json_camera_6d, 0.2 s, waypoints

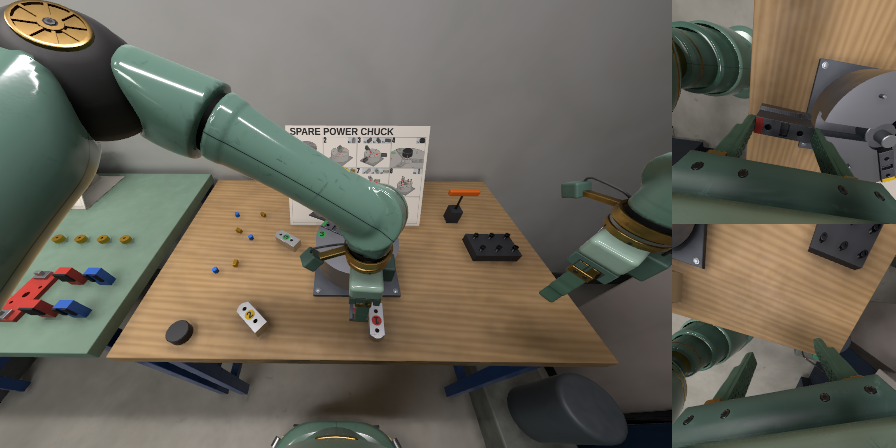R 387 96 379, 0 69 72, 86 -36 35, 80. L 47 133 429, 0 69 72, 8 -72 69, 76. Base. Camera 537, 0 -69 -72
{"right": {"position": [0.387, 0.096, 0.379], "rotation": [-0.507, -0.623, 0.596, 0.862, -0.365, 0.352], "gripper": 0.080}, "left": {"position": [0.047, 0.133, 0.429], "rotation": [-0.997, -0.057, 0.056, 0.080, -0.721, 0.688], "gripper": 0.076}, "base": [0.000, 0.000, 0.000]}

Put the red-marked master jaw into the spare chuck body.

{"right": {"position": [0.386, 0.096, 0.378], "rotation": [-0.498, -0.629, 0.597, 0.867, -0.363, 0.341], "gripper": 0.080}, "left": {"position": [0.052, 0.147, 0.448], "rotation": [-1.000, -0.006, 0.007, 0.010, -0.723, 0.691], "gripper": 0.064}, "base": [0.000, 0.000, 0.000]}
